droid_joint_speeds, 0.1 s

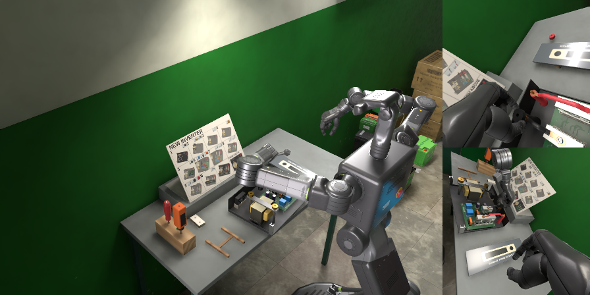R joints 129 85 -119 122 103 -60 -9, 369 -299 272, 0 0 -100, 71 71 0, 7, tips 15 31 124, 15 62 125, 6 43 74, -10 40 66, -21 39 60. L joints 93 24 -112 95 58 -45 58, 516 17 113, -1 1 -100, -87 50 2, 10, tips 16 -30 124, 16 -65 125, 6 -45 63, -10 -43 56, -22 -42 51. Torso joints 369. Base. Camera -477 1252 1375, 59 -57 -57, -70 -71 -1

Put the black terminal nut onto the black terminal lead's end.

[0.00, -0.01, 0.00, -0.01, 0.00, 0.00, 0.00, 0.93, 0.000, 0.000, 0.000, 0.000, 0.000, 0.000, 0.000, 0.000, 0.000, 0.000, 0.000, 0.000, 0.000, 0.000, 0.000, -0.01, 0.00, 0.00, -0.02, 0.01, 0.01, -0.02, 1.00, 0.000, 0.000, 0.000, 0.000, 0.000, 0.000, 0.000, 0.000, 0.000, 0.000, 0.000, 0.000, 0.000, 0.000, 0.000, 0.000, 0.000, 0.000, 0.00]
